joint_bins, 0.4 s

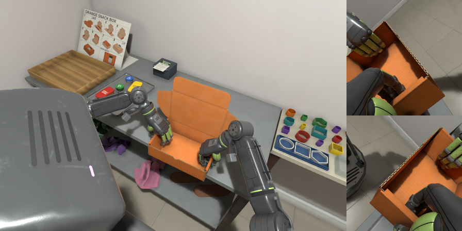R joints 60 28 -51 84 82 -96 -55, 483 -129 871, 1 -22 -98, -21 95 -22, 3, tips 19 40 122, 20 59 124, 4 57 122, -12 55 120, -27 60 109. L joints 60 39 -58 93 93 -77 -47, 469 116 875, 0 2 -100, 3 100 2, 27, tips 16 -30 123, 20 -71 125, 4 -72 124, -13 -80 121, -28 -70 109. Torso joints 382. Base. Camera 24 -178 1564, 63 32 -70, 50 -86 6

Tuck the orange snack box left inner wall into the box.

128 128 128 128 128 128 128 0 128 128 128 128 128 128 128 128 128 128 128 128 128 128 128 118 132 140 122 147 131 98 21 128 123 127 128 132 127 128 131 128 128 130 128 128 129 128 128 128 128 128
